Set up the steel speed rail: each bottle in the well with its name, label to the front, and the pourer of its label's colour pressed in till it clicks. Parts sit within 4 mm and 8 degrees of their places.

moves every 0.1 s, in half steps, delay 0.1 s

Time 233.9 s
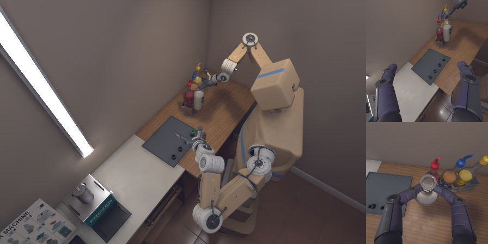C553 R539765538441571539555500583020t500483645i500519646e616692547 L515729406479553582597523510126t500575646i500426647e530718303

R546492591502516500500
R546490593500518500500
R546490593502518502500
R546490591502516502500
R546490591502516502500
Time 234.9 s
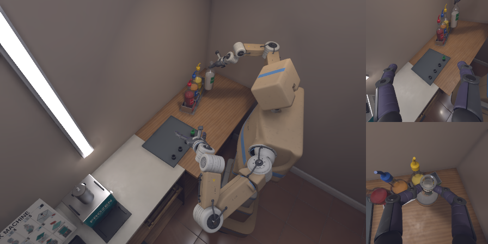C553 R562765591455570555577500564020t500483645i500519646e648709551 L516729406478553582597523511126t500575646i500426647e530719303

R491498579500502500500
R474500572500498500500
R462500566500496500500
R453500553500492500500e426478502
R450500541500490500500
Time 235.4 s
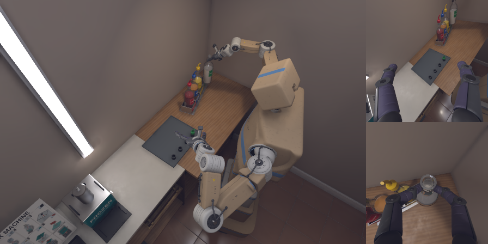C553 R558768612456572554578500563020t500483645i500519646e640707552 L515729406478553582597523511126t500575646i500426647e530719302

R456496529500492502500
R465498520500492502500
R475494512
R484492503502496500500
hold
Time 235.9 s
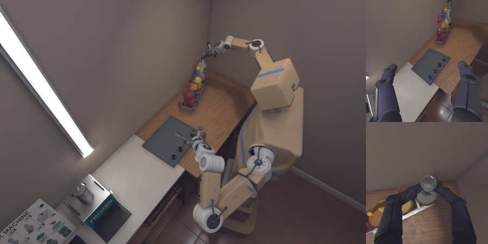C553 R548770622453572551573500568020t500483645i500519646e623705551 L515729406478553582597523511126t500575646i500426647e530718302

hold
hold
hold
R502490494
hold
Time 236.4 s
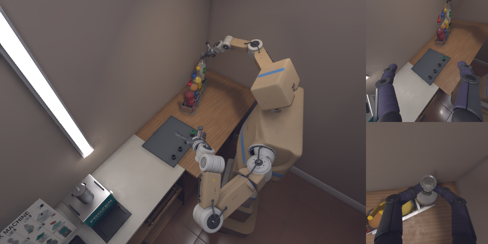C553 R547770622452572551572500569020t500483645i500519646e623705551 L515729406478553582597523511126t500575646i500426647e530718302

R500490492
R499488490
R501488490
hold
R504490494t500529485i500457474
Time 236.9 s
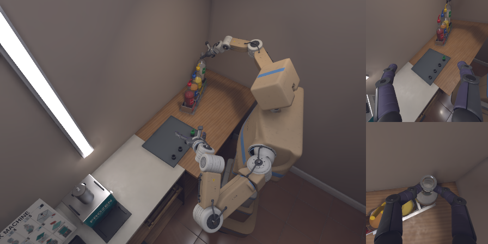C553 R546770621452572551572500569020t500483645i500519646e623705551 L515729406478553582597523510126t500575646i500426647e530718302

hold
hold
R502492494
R502496494
R502506496
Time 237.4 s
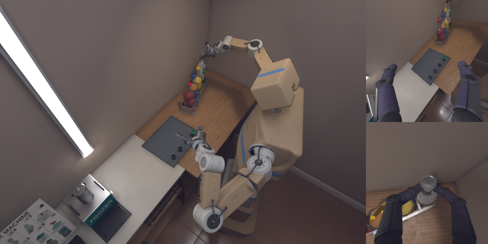C553 R546770621452572550572500569020t500482645i500519646e623705551 L515729406478553582597523511126t500575646i500426647e530718302

R502516496
R504532494500498500500
R504540494502496502500
R506546494
R506544494502498500500
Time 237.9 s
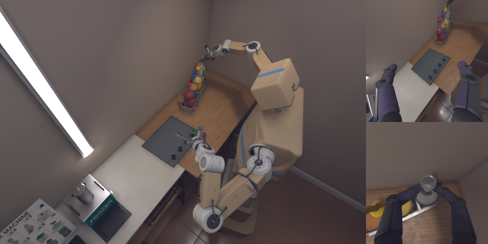C553 R546780621451572550571500570020t500482645i500519646e621711551 L515729406478553582597523511126t500575646i500426647e530718302

R504536492
R504522494
R504512494
R504502494
hold
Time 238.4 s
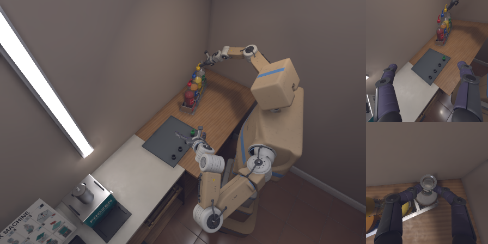C553 R546790620451572550571499571020t500482645i500519646e619715551 L515729406478553582597523511126t500575646i500426647e530718302

hold
hold
R504492496t500525488i500463479
R502498498t500511496i500483494
Rt500499500i500501500
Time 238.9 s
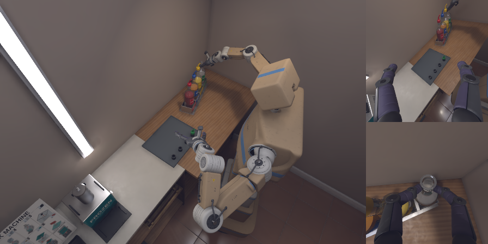C553 R546790621451571550571499571020t500482645i500519646e619715551 L515729406478553582597523511126t500575646i500426647e530718302

Rt500497500i500503500
Rt500496500i500504500
Ri500503500
hold
R504498496
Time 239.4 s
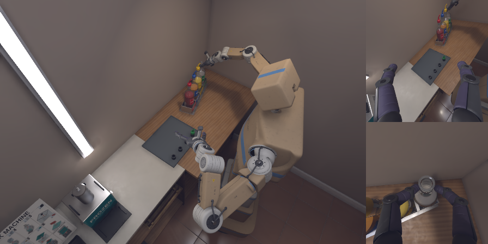C553 R546790620451571550571499571030t500476646i500524646e618715551 L515729406478553582597523511126t500575646i500426647e530719303

R504496496t500496499i500504500
R504488496t500484499i500514500
R504478496500498500500t500482499
R505468490500496500500t500489500
R513466479498494498500t500497501
R522476463496490496500t500501501
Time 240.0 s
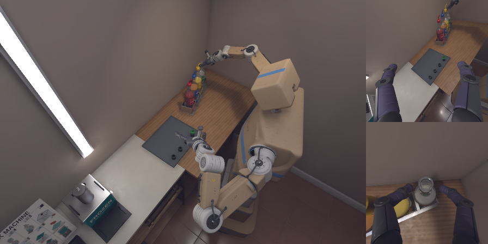C553 R547786619450572549569499572060t500460645i500536646e623712552 L515729406478553582597523510126t500575646i500426647e530718303

R527492444496484496500
R522510425496484496500
R515524411496486494500
R502528402496490494500
R490526394496494496500
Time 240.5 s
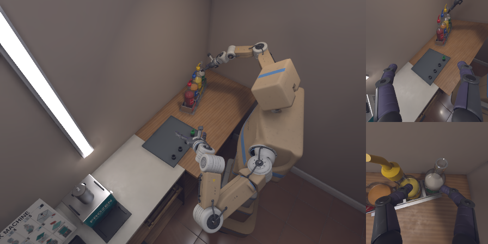C553 R552788601448575540560499580059t500461646i500537646e635711553 L516729406478553582597523510126t500575646i500426647e530719303

R484524393
R484524393496498498500
R484522395496498496500
R486524395
R484524397498498498500
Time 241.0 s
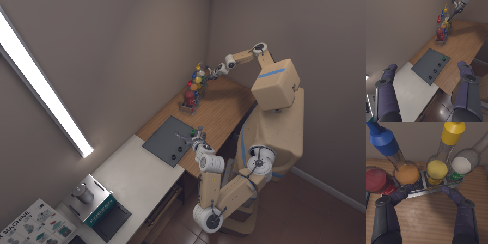C553 R547795573449578537558499581059t500461646i500537646e630712553 L515729406478553582597523511126t500575646i500426647e530719303

R486524395498498496500
R486524395496498496500
R484524395496498496500e421506485
R484524397e412510475
R484524397498498498500e410514469
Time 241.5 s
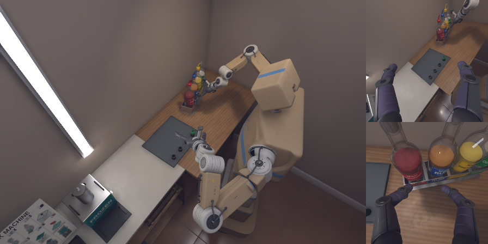C553 R542803545451580535557500582059t500461646i500537646e612715549 L515729406478553582597523511126t500575646i500426647e530718303

R484524395498496498500e405516458
R484522397e405524448
R484520397500498498500e406532440
R482520397500498498500e407532427
R482520399500498500500e413528417
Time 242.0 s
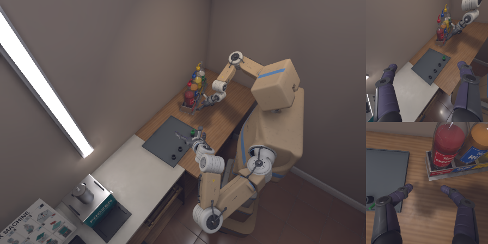C553 R537810517451581532555500584059t500461646i500537646e588721535 L515729405478553582597523511126t500575646i500426647e530718303

R482522395500498500500e416528405
R484520397500498500500e430528404
R484520397500496500500e442524399
R484518405e452516405
R487514419e462508408
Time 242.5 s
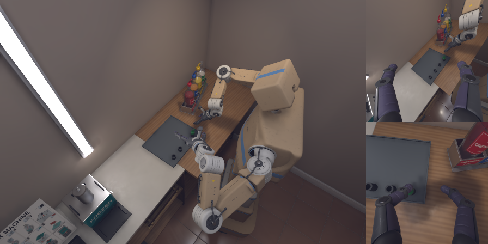C553 R532816490450581531552499585059t500461646i500537646e570728509 L515729405478553582597523511126t500575646i500426647e530718303

R493510442e476504435
R496506466500498502500e488502465
R501502484
hold
hold
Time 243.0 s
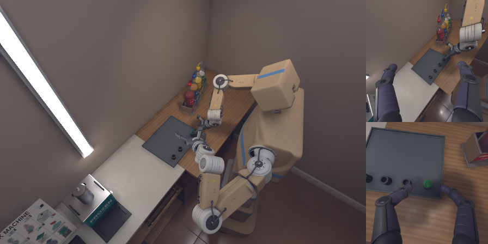C553 R529819478449581531552500586059t500461646i500537646e566729498 L515729405478553582597523511126t500575646i500426647e530718303

hold
hold
hold
hold
R504498506
R504500508
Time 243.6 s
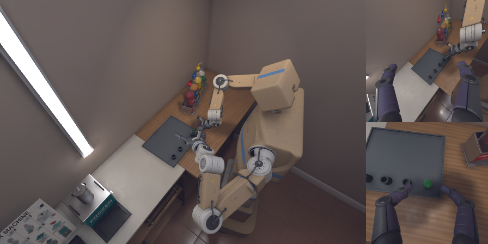C553 R529819478449581531552500586059t500461646i500537646e566729498 L515729405478553582597523511126t500575646i500426647e530718303

hold
hold
R502502502t500502500i500498500
R500510502t500505500i500495500
R496522506
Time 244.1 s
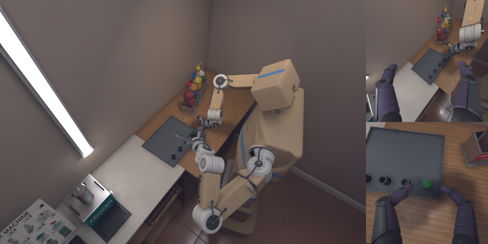C553 R529820479450581531552500586056t500463646i500536646e566730499 L515729405478553582597523511126t500575646i500426647e530718303

R494534506t500505500i500495500
R492544508498500500500t500505500i500495500
R490550509t500505500i500495500
R490546509t500505500i500495500
R492538506t500505500i500495500e510526501
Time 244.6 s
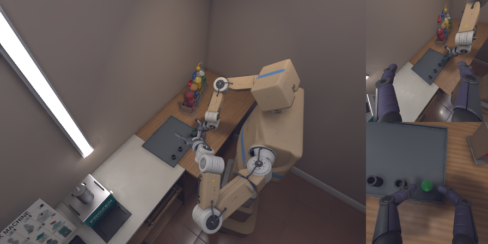C553 R526832481450581531552500585042t500470646i500529646e568736499 L515729405478553582597523511126t500575646i500426647e530718303

R496526506t500505500i500495500e510522505
R498516504t500505500i500495500e508516506
R500506502t500505500i500496500
Rt500505500i500496500
Rt500505500i500496500
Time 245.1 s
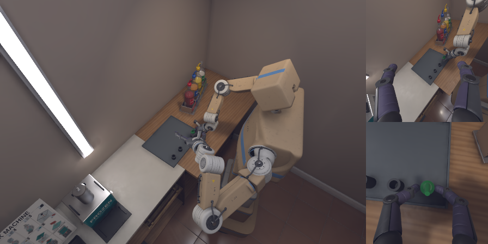C553 R525837482450581530552500586029t500477646i500523646e570740499 L515729405478553582597523511126t500575646i500426647e530718303

Rt500502500i500499500
R504496502t500514495i500478492
R504488502t500529485i500458476
R504478502t500538476i500447461
R502462502t500538476i500449462
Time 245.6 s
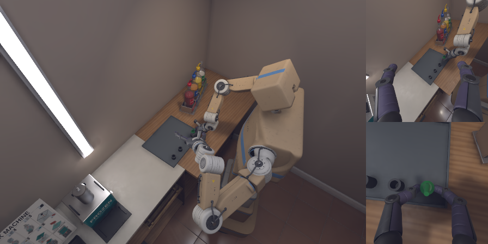C553 R525835482450581530552500586022t500481645i500520646e570739500 L515729405478553582597523511126t500575646i500426647e530718303

R502444502t500538476i500448462
R500432508t500537477
R495422516500498500500
R486420535
R479422549500496500500
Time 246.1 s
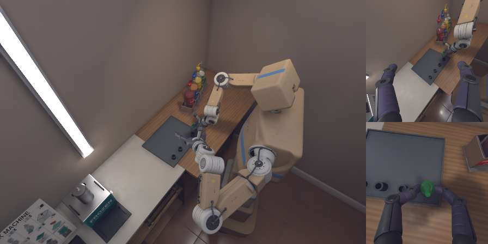C553 R523817486449581529551501586022t500482645i500520646e569727508 L515729405478553582597523511126t500575646i500426647e530718303

R474422564500494498500
R472424570500492498500
R470426572500492500500
R468424574500492500500
R470424574500494500500
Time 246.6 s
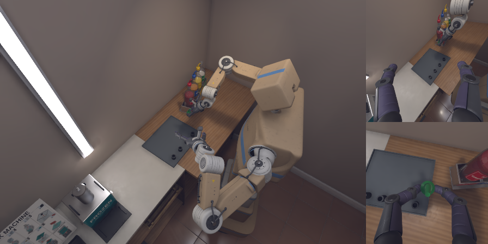C553 R515797504448581526545500590022t500482645i500520646e577710525 L515729405478553582597523511126t500575646i500426647e530718303

R472426574500494500500
R476428576500492500500
R481428579500492500500
R485428585500490500500
R491434587500490498500
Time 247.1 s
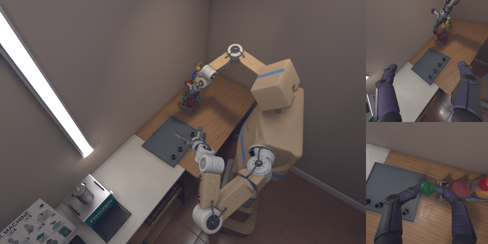C553 R508778525447582522538500593022t500482645i500520646e589700536 L515729405478553582597523511126t500575646i500426647e530718303

R493438589500490500500
R495444590500492500500
R502458596500494500500
R504470600500496500500
R508484604500498502500
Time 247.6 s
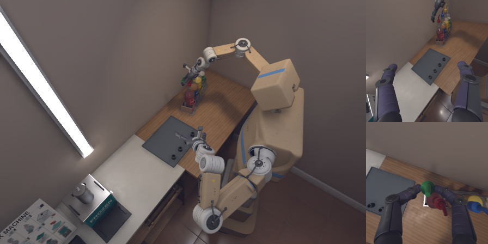C553 R507766550446582518531500595022t500482645i500520646e599696541 L515729405478553582597523511126t500575646i500426647e530718303

R510490606502498502500
R512494605502498502500
R512494605
R512496595
R509496580502500502500
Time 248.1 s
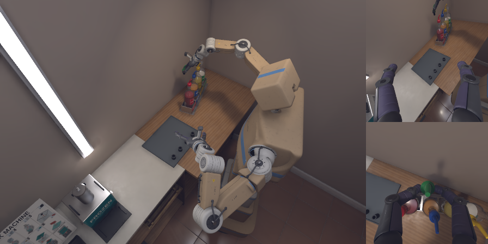C553 R509765579445582517530501596022t500482645i500520646e598699541 L515729406478553582597523511126t500575646i500426647e530718303

R507496558502500502500
R506494532
R505494514
hold
hold
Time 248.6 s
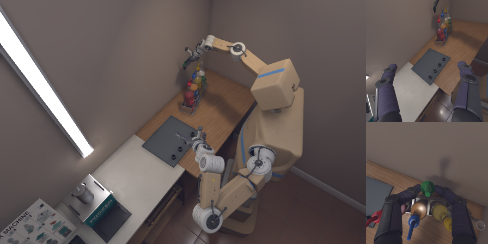C553 R510764588444581517529500596022t500482645i500520646e593702539 L515729406478553582597523511126t500575646i500426647e530718303

hold
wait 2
R506496492
R505496490
hold
hold
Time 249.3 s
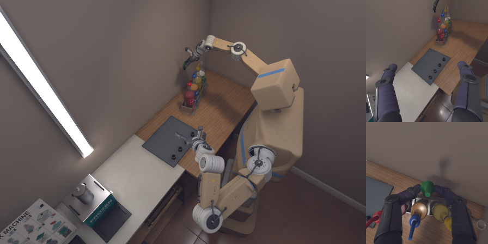C553 R510764587444581517530500596022t500482645i500520646e594701539 L515729406478553582597523511126t500575646i500426647e530718303

hold
B499496500
B496487500
B492477500
B488467500
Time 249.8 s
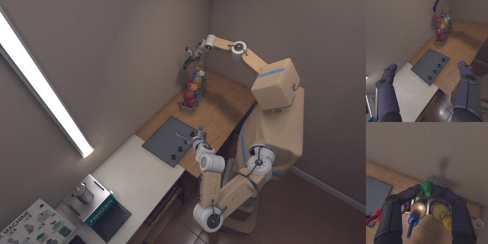C553 R512764590444581518530499596022t500482645i500520646e597701544 L518729409479553582597523511126t500575646i500426647e533718307

B485458500
B484453501
B484452501
B483451500
B484453500
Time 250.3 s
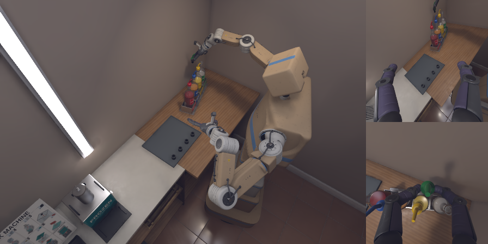C553 R528764610444581517529500596022t500482645i500520646e610701559 L533729428478553582597523511126t500575646i500426647e546718323

B486460501
B489468500
B492478500
B496488500
hold
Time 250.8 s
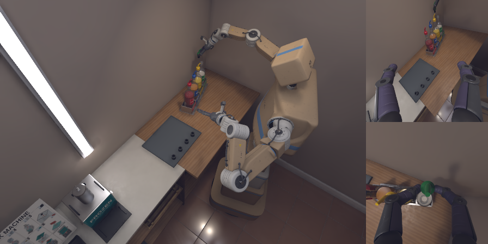C553 R540764625444581517529500596022t500482645i500520646e623701576 L546729443478553582597523511126t500575646i500426647e561719339

hold
hold
hold
R518498495500498500500 L506496502
R525498488500496500500
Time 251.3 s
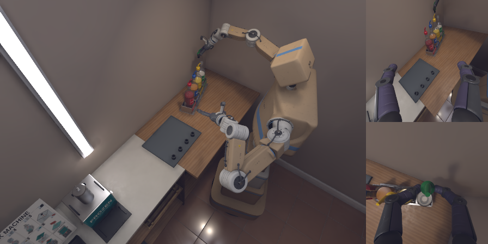C553 R540764624444581517529500596022t500482645i500520646e625701577 L545729443478553582597523511126t500575646i500426647e560718340

R533502484500494500500
R535508480500494500500
R525520484
R513532491500498500500
R506538496
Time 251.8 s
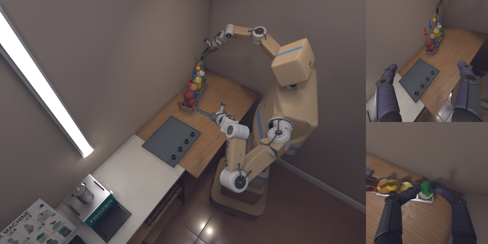C553 R546769621444581515525499597022t500482645i500520646e634702583 L545729442478553582597523511126t500575646i500426647e560718340

R502536498
R502536498
R504536496
R504532498t500537478i500448461
R504528500
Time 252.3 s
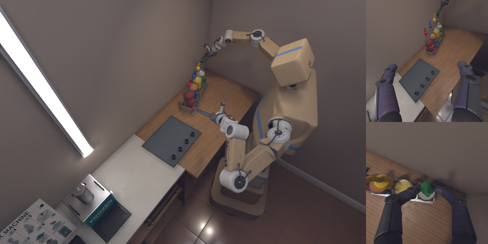C553 R546779620443581515525500597022t500482645i500520645e634707583 L545729442478553582597523511126t500575646i500426647e560718340

R506530500
R506532500t500537477i500448463
R506532500498500496500
hold
R508530502
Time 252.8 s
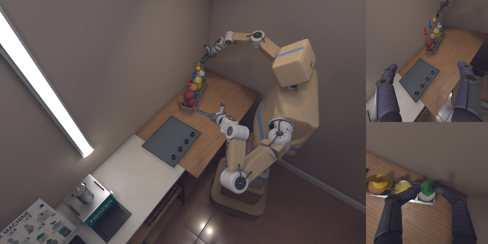C553 R546779620442580515525500597021t500482644i500521645e633708583 L545729442478553582597523511126t500575646i500426647e560719340

hold
hold
R508520500
R508510500
R506500500
R506490500
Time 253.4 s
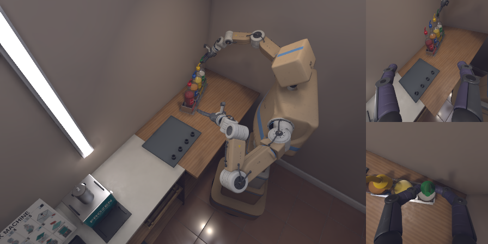C553 R546779620443581515525500597021t500482644i500520645e633707583 L545729442478553582597523511126t500575646i500426647e560719340

R506490500
hold
R506490498
hold
hold
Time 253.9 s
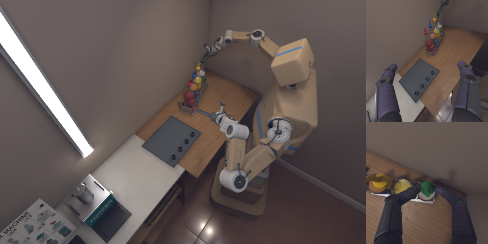C553 R546778621444581515525500597022t500482645i500520645e634707583 L545729443478553582597523511126t500575646i500426647e560718340

R502494496t500529485i500457475
R502496496t500511496i500483494
R504498496t500499500i500501500
Rt500497500i500503500
hold
hold
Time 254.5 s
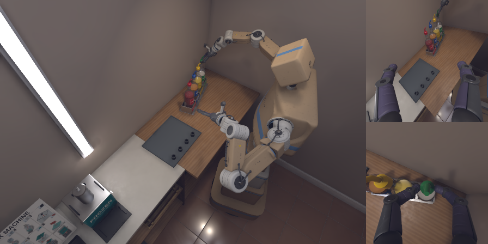C553 R546778620443581515525500597028t500478645i500523646e634707583 L545729442478553582597523511126t500575646i500426647e560718340

hold
Rt500501499
R504492498t500487500i500512501
R504480498t500470500i500524501
R506462498
R512442495t500485500
R526428492i500507499
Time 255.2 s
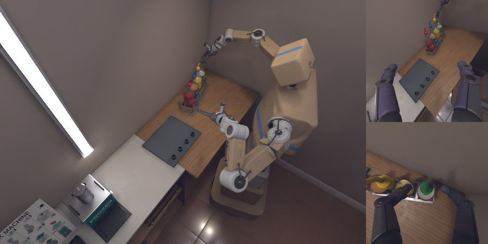C553 R547773621443581515525500597076t500451645i500544647e636703584 L545729443478553582597523511126t500575646i500426647e560718340

R545422487
R559424484
R565430482
R557446483
R541464488
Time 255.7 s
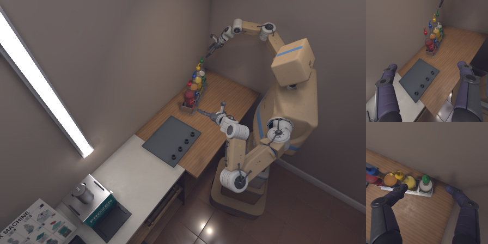C553 R558756618443581515525500597080t500451646i500548646e649696587 L545729442478553582597523511126t500575646i500426647e560718340

R522480493
R508490496
hold
hold
hold
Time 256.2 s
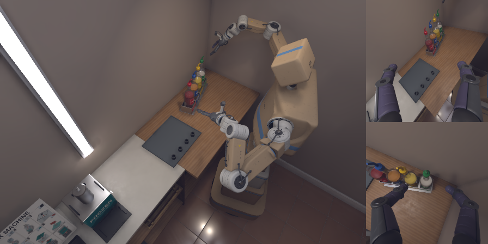C553 R563751616443581515525500597080t500451646i500548646e655695587 L545729443478553582597523511126t500575646i500426647e560719340

hold
hold
hold
hold
hold
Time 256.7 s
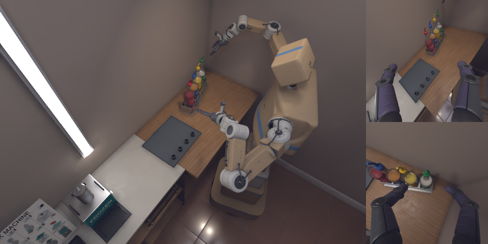C553 R563751616443581515525500597080t500451646i500548646e655695587 L545729443478553582597523511126t500575646i500426647e560718340

hold
hold
hold
hold
hold
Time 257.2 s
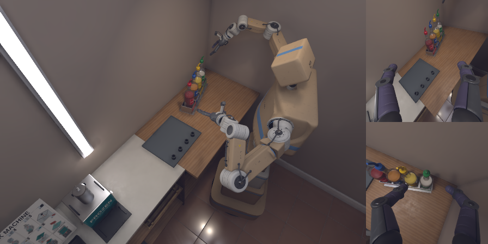C553 R563751616443581515525500597080t500451646i500548646e655695587 L545729443478553582597523511126t500575646i500426647e560718340

done
